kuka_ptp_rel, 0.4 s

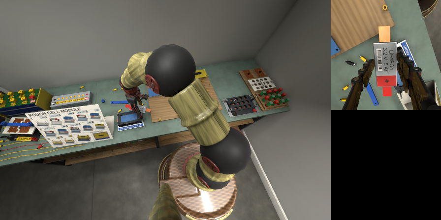R joints -37 15 35 91 -1 39 -34, 470 334 158, 0 -1 -100, -95 31 0, 54. Torso joints 272. Camera 39 190 942, 45 -5 -89, -9 -100 0

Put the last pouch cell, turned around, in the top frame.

PTP_REL {A1 -6.46, A2 4.71, A3 -0.83, A4 -4.77, A5 -0.12, A6 0.42, A7 -13.34}
GRIP(49.8)
